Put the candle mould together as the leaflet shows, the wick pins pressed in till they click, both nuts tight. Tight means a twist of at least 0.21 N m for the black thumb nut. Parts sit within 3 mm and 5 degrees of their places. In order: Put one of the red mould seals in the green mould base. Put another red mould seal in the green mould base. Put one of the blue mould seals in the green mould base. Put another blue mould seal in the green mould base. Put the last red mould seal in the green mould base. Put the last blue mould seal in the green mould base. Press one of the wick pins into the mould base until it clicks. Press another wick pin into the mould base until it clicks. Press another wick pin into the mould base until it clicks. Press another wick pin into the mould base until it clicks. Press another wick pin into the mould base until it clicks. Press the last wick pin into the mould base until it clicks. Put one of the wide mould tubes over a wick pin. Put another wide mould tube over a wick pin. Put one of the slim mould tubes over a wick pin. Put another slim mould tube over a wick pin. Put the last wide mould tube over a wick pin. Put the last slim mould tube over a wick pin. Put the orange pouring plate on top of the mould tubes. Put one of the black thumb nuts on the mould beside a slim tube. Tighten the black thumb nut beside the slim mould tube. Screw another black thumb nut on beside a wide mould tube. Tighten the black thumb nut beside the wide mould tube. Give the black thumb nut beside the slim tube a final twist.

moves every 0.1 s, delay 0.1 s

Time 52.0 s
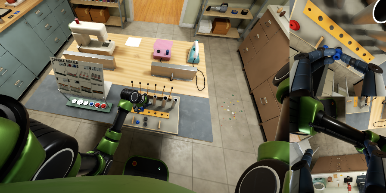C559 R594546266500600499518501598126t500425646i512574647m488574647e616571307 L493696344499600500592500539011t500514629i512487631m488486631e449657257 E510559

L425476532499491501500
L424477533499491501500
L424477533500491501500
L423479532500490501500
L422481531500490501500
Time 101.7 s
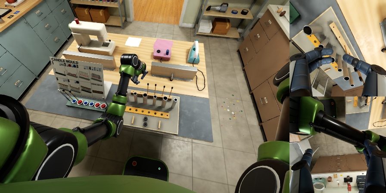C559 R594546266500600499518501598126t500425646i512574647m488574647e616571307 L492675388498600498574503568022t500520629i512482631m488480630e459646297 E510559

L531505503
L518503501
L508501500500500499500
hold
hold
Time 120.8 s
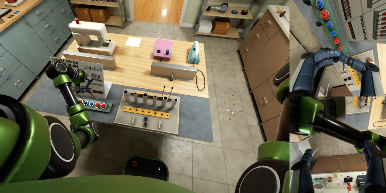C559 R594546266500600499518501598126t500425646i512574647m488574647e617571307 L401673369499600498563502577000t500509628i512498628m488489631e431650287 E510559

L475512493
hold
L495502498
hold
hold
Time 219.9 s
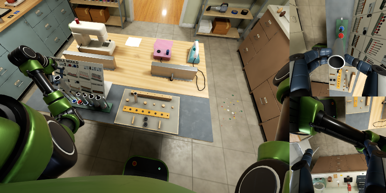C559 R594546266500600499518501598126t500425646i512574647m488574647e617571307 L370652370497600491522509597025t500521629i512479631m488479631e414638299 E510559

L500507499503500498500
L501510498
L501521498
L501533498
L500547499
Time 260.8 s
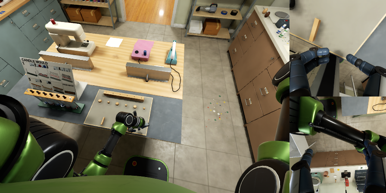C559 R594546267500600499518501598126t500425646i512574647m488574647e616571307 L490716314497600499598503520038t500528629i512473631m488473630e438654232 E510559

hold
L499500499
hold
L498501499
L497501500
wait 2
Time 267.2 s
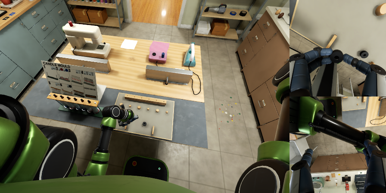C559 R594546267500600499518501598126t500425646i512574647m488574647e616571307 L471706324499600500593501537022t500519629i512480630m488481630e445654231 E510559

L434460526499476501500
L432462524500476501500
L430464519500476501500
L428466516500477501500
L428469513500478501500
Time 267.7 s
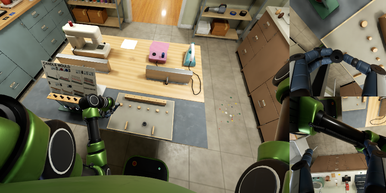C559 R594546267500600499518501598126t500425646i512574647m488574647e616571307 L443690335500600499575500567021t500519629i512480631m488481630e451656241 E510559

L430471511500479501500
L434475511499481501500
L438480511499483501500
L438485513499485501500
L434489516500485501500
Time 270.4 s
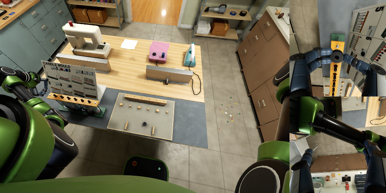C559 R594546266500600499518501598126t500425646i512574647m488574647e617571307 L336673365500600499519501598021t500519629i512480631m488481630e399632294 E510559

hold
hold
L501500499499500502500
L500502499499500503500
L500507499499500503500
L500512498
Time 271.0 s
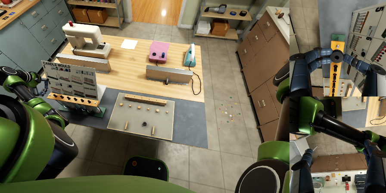C559 R594546266500600499518501598126t500425646i512574647m488574647e617571307 L336674365498600498519503598021t500519629i512480631m488481630e399632295 E510559

L501518498
L501520498
L501519499
L501516499
L501511499
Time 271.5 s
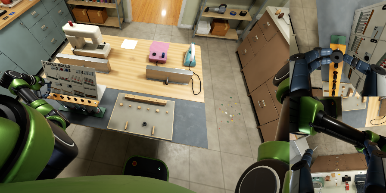C559 R594546266500600499518501598126t500425646i512574647m488574647e617571307 L336681365497600497519503598021t500519629i512480631m488481630e400633294 E510559

L501508499
L501505499
L501504499
L501503498
L500502498
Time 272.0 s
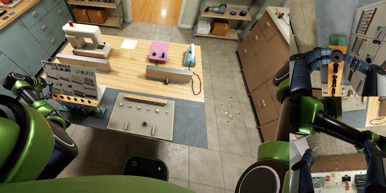C559 R594546266500600499518501598126t500425646i512574647m488574647e617571307 L336685365497600497519503598021t500519629i512480631m488481630e401634294 E510559

L500501499
Lt500495498i500506496
hold
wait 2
L501499499t500497499i500503499m500502499
L501498499t500501500i500500501m500501500
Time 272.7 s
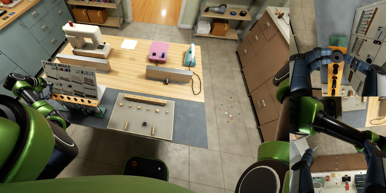C559 R594546266500600499518501598126t500425646i512574647m488574647e617571307 L336685365497600497519503598021t500519629i512480630m488481630e400634294 E510559

L501495499t500502500i500499500m500499500
L501491498501500499500t500501500
L500486496t500501500i500499500m500498500
L499482493502500498500m500499500
L498485489t500510500i500491500m500491500
L498491485501500498500t500518509i500483510m500483509
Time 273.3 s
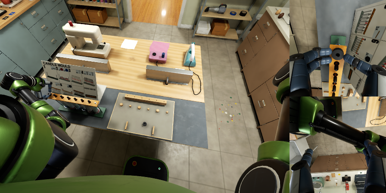C559 R594546266500600499518501598126t500425646i512574647m488574647e617571307 L336682364498600499519502598026t500521629i512479630m488479630e400634293 E510559

L497497482t500523516i500477516m500480515
L497500480t500525514i500475513m500478513
L497502480t500526508i500473507m500474508
L499502480i500482502
L505501481m500486501
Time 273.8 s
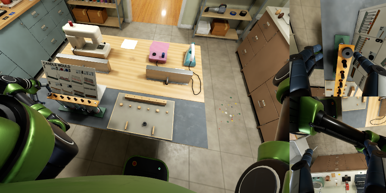C559 R594546266500600499518501598126t500425646i512574647m488574647e617571307 L334680357500600500519501598088t500553645i512447646m488451646e400636290 E510559

L510499482t500504500
L512500481
L508499478
L501499478
L493499479t500496501
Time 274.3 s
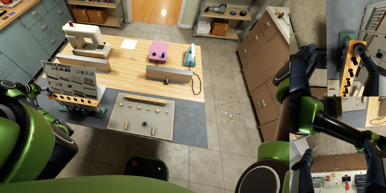C559 R594546266500600499518501598126t500425646i512574647m488574647e617571307 L337681350500600500519501598113t500567645i512437647m488437647e404640284 E510559

L486500484t500495501
L480500489t500494501
L476499498
L475500507
L482500515500498500500t500502500
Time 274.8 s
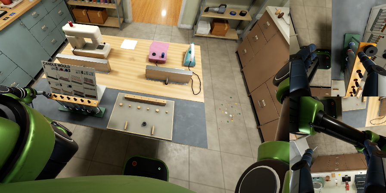C559 R594547266500600499518501598126t500425646i512574647m488574647e616571307 L332681344500600500521500598107t500561646i512437647m488437647e401639283 E510559

L490500519t500504499
L500499520t500507499
L509499520t500509498
L518498515t500510498
L524499510t500510498
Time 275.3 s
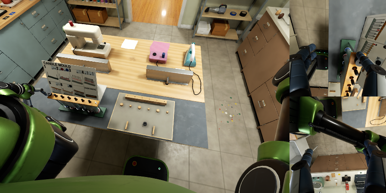C559 R594546267500600499518501598126t500425646i512574647m488574647e617571307 L328681351500600499518501598104t500558647i512437647m488437647e398635287 E510559

L527499500t500508498
L524498492
L516498484t500499500
L509499481t500496501
L500501479
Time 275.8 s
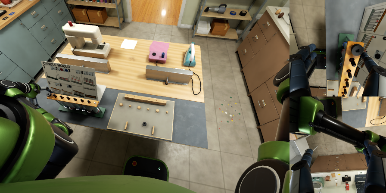C559 R594546266500600499518501598126t500425646i512574647m488574647e616571306 L336681351499600500519501598115t500569644i512437647m488437647e403639285 E510559

L493501481t500496501
L486500485t500495501
L480499490
L476499498t500495501
L474499506t500497501
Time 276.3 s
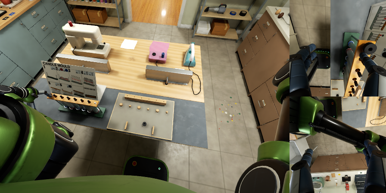C559 R594547266500600499518501598126t500425646i512574647m488574647e616571307 L335681344501600500521500598110t500564645i512437647m488437647e402641283 E510559

L480501515
L489501519t500504500
L499500521t500506499
L509498520t500509498
L518498515t500509498
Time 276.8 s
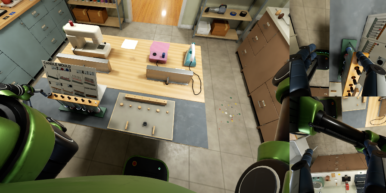C559 R594546267500600499518501598126t500425646i512574647m488574647e618571307 L328681349500600500519500598104t500557647i512437647m488437647e398635287 E510559

L523498509t500510498
L527499500t500508498
L524498492
L517499484
L510499482t500498500
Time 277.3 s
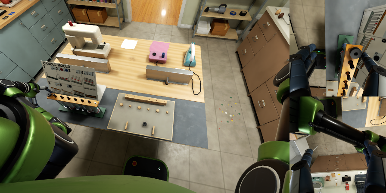C559 R594546266500600499518501598126t500425646i512574647m488574647e618571306 L334681352500600499518501598115t500569645i512437647m488437647e403638286 E510559

L504501485t500496501
Lt500496501
L500500497t500495501
hold
Lt500496501
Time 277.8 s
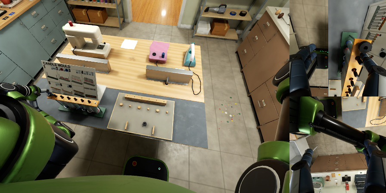C559 R594546266500600499518501598126t500425646i512574647m488574647e617571307 L338681348500600500519500598112t500566645i512437647m488437647e405641283 E510559

hold
L497499495
L494499489
L488499487
L483499488
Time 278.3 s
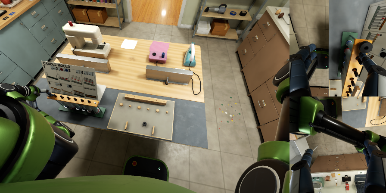C559 R594546266500600499518501598126t500425646i512574647m488574647e617571307 L337681347500600500519500598110t500564645i512437647m488437647e404641283 E510559

L479499494
L476499502
L479501511t500503500
L486501517t500504499
L495500520t500506499
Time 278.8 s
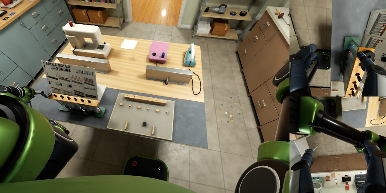C559 R594546267500600499518501598126t500425646i512574647m488574647e617571307 L330681346500600499520500598105t500559647i512437647m488437647e399637285 E510559

L505499520t500509498
L514499517t500510498
L521499513t500510497
L526499505t500509497
L526498496t500504498
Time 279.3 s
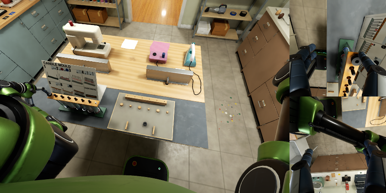C559 R594546267500600499518501598126t500425646i512574647m488574647e618571307 L329681352499600499517501598109t500563646i512437647m488437647e399635288 E510559

L520498487t500501500
L512499482t500497501
L504500479t500495502
L496500480
L489500482t500495501
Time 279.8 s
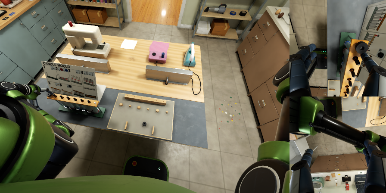C559 R594546266500600499518501598126t500425646i512574647m488574647e616571307 L337681349500600500519500598114t500568644i512437647m488437647e404641284 E510559

L483500487t500494502
L478499493t500494502
L475499502t500496501
L476501511
L484502518
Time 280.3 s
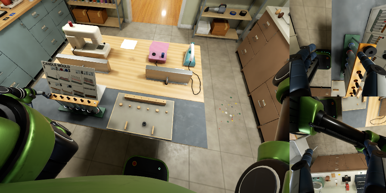C559 R594547267500600499518501598126t500425646i512574647m488574647e615571308 L331681344500600500521500598106t500560647i512437647m488437647e399639284 E510559

L494500520t500504499
L505499521t500507499
L514498517t500508498
L521498512t500509498
L526499504t500510498
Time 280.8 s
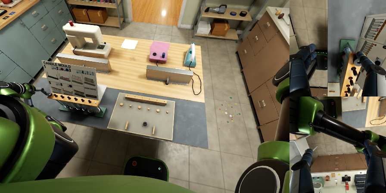C559 R594546267500600499518501598126t500425646i512574647m488574647e618571307 L329681352499600499518501598105t500559647i512437647m488437647e398635288 E510559

L527499495t500505499
L521498487
L513499482t500499500
L504500480t500497501
L496501480t500496501
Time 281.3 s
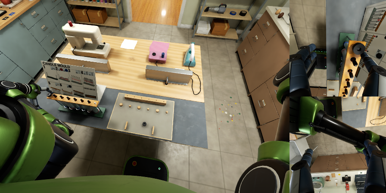C559 R594546266500600499518501598126t500425646i512574647m488574647e616571307 L336681350500600500519500598114t500568645i512437647m488437647e403640285 E510559

L489501483t500495501
L483500487t500494501
L478499493t500494501
L475499502t500496501
L477500511
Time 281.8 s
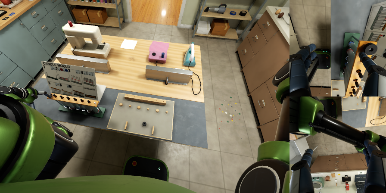C559 R594547266500600499518501598126t500425646i512574647m488574647e616571307 L333681344500600500521500598108t500561646i512437647m488437647e401640283 E510559

L484501517t500502500
L494500520t500505499
L504499521t500508499
L514498518t500509498
L521498513t500510498
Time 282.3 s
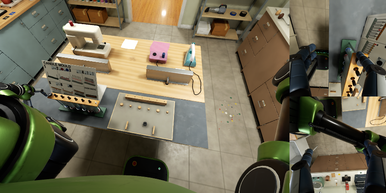C559 R594546267500600499518501598126t500425646i512574647m488574647e617571307 L328682350500600499519501598104t500558647i512437647m488437647e398635287 E510559

L523499508
L518499504t500504499
L509498502t500501499
L502499501t500498500
Lt500496501
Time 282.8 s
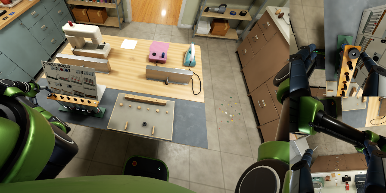C559 R594546266500600499518501598126t500425646i512574647m488574647e617571306 L333681354500600499519501598114t500568645i512437647m488437647e400637288 E510559

hold
hold
hold
L507498494
L512498488501500500500
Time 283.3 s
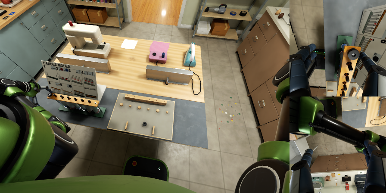C559 R594546266500600499518501598126t500425646i512574647m488574647e617571307 L334682354500600499519501598110t500564646i512437647m488437647e401637288 E510559

L513499483
L509499480
L503499479
L496499480t500497501
L490499483t500496501
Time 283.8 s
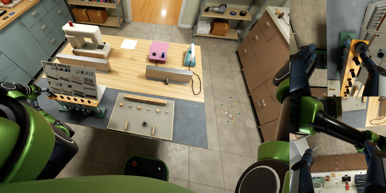C559 R594546266500600499518501598126t500425646i512574647m488574647e617571307 L337682349500600500519500598113t500567645i512437647m488437647e404641283 E510559

L484499486t500495501
L480499493
L477499500
L478500508
L483500513
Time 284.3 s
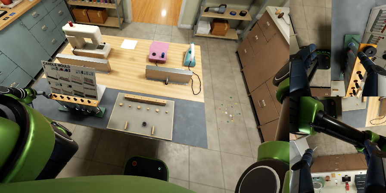C559 R594547266500600499518501598126t500425646i512574647m488574647e616571307 L332681344500600500520500598106t500560646i512437647m488437647e401639283 E510559

L491500517t500504499
L498497518t500507499
L502491514t500508498
L504482508t500501499i500504500m500504500
L505473503t500492499i500512500m500511500
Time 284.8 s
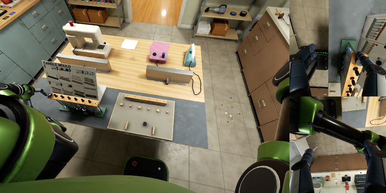C559 R594546267500600499518501598126t500425646i512574647m488574647e617571307 L328681350500600500518500598104t500558647i512437647m488437647e398635287 E510559

L508467501501502500500t500491499m500511500
L515469498500503500500t500490500i500512500m500511500
L526475497500505500500t500489495i500512497m500511498
L542483497500508500500t500488492i500512494m500511495
L555490497500510500500t500487487i500513488m500512490
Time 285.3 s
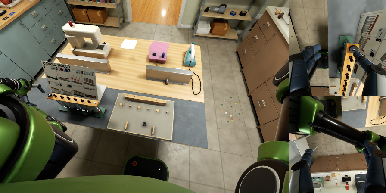C559 R594546266500600499518501598126t500425646i512574647m488574647e617571307 L332670351500600500521500598078t500547645i512453646m488451646e398636287 E510559

L568497497499512500500t500488488i500512487m500513486
L576502496499513499500t500490491i500511490m500512489
L581506495499514499500t500500499i500499500m500499500
L582509495500514499500t500498498i500500499m500500501
L582513494500514499500t500497499i500502498m500502498
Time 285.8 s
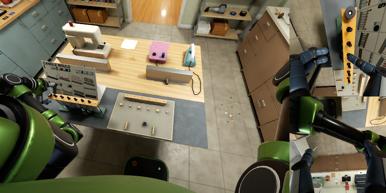C559 R594546266500600499518501598126t500425646i512574647m488574647e617571307 L360669350499600500537500593044t500531630i512470632m488469633e415646282 E510559

L581516495500514499500t500498498i500503497m500503495
L581518494499514499500t500498500i500502499m500503497
L580520494499514500500t500499500i500502500m500503499
L580521493499513500500t500497499i500502499m500503499
L579522492500513499500t500499500i500502500m500502500
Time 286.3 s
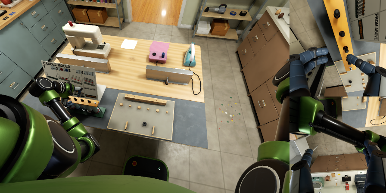C559 R594546266500600499518501598126t500425646i512574647m488574647e616571307 L394675348499600500556501583041t500529630i512471631m488471631e434654272 E510559

L578524489500512499500i500501500
L576526486500511499500
L575527484500510499500
L575528482500509499500
L574529482500509499500
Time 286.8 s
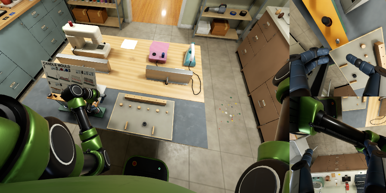C559 R594546266500600499518501598126t500425646i512574647m488574647e616571307 L427686343498600499569502572038t500528630i512473631m488473631e448657256 E510559

L574530482500508499500
L573530482501507499500
L574530481501506499500
L573530481501505499500
L573530482500504499500
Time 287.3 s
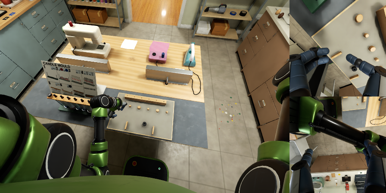C559 R594546267500600499518501598126t500425646i512574647m488574647e616571307 L459698336498600499577502564038t500528630i512473631m488473631e449656240 E510559

L571530483500503499500
L568529484
L560526485
L552522487
L540518490
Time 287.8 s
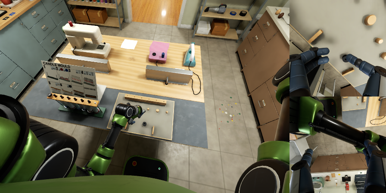C559 R594546267500600499518501598126t500425646i512574647m488574647e616571307 L488711329497600499580503560038t500528630i512473631m488473631e442656239 E510559

L530514493
L518509495
L508504497
L502501499500501499500
hold
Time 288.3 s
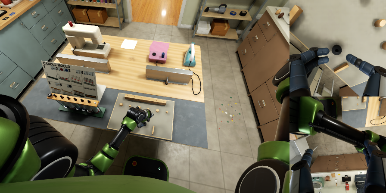C559 R594547267500600499518501598126t500425646i512574647m488574647e616571307 L501716326498600499580502560038t500528630i512473631m488473631e441656243 E510559

hold
hold
L498505498t500499500i500501500m500501500
L497512496t500496498i500503499m500503499
L497519496t500499500i500501500m500501500
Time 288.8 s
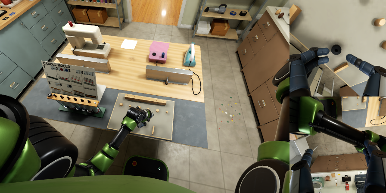C559 R594546267500600499518501598126t500425646i512574647m488574647e616571307 L501717326499600499580502560038t500528630i512473631m488473631e441656243 E510559

L497521497t500496498i500503499m500503499
L498518499t500499500i500501500m500501500
L499513500t500497499i500503499m500503499
L499508500t500497501i500504500m500504500
L500504499t500496502i500504501m500504501
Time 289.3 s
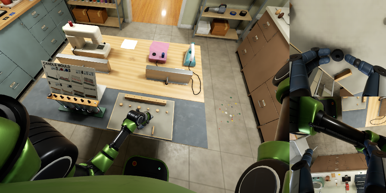C559 R594546267500600499518501598126t500425646i512574647m488574647e616571307 L500725325498600499580502560031t500524628i512476630m488476630e441656243 E510559

Lt500497501i500504501m500504501
Lt500496500i500504500m500504500
Lt500499500i500502500m500502500
Lt500497498i500501499m500501499
Lt500495497i500503498m500503498
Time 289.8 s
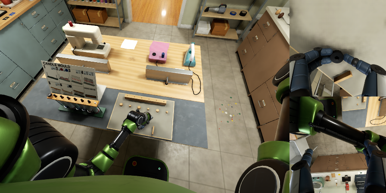C559 R594546267500600499518501598126t500425646i512574647m488574647e616571307 L500726325499600499580502560023t500520630i512480631m488480631e441656243 E510559

Lt500492496i500505498m500505498
Lt500494497
Lt500494497i500505498
L497500500
Lm500505498
